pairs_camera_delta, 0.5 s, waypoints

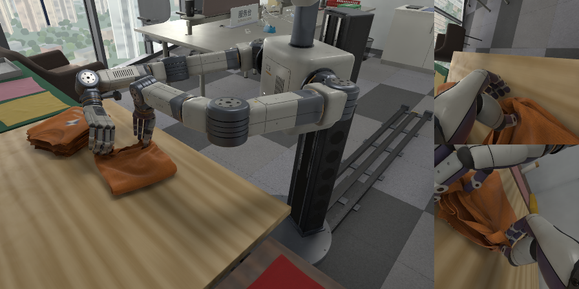R -365 16 948, -16 97 17, 75 23 -62, 2, tips 17 44 121, 22 61 125, 4 60 125, -13 55 122, -28 56 109. L -244 -11 1038, -18 93 32, 13 34 -93, 46, tips 15 -16 125, 21 -77 125, 4 -77 125, -13 -77 122, -28 -79 110. Base. Camera 1387, 0 -84 -55

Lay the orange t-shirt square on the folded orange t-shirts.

R: position x=+0 y=+0 z=+0 grip=-2 thumb thumb_x=+1 thumb_y=+18 thumb_z=-9 index index_x=-1 index_y=-16 index_z=-6 middle middle_x=+0 middle_y=-8 middle_z=-3 ring ring_x=+0 ring_y=+0 ring_z=+0 little little_x=+0 little_y=+0 little_z=+0 | L: position x=+1 y=+5 z=+0 rotation rx=+0.7 ry=+3.3 rz=-5.1 grip=-8 thumb thumb_x=+0 thumb_y=-4 thumb_z=+0 index index_x=+0 index_y=+4 index_z=+0 middle middle_x=+0 middle_y=+4 middle_z=+0 ring ring_x=+0 ring_y=+4 ring_z=+0 little little_x=+0 little_y=+4 little_z=+0 | base forward=+0 left=+0 turn_left=+0.0
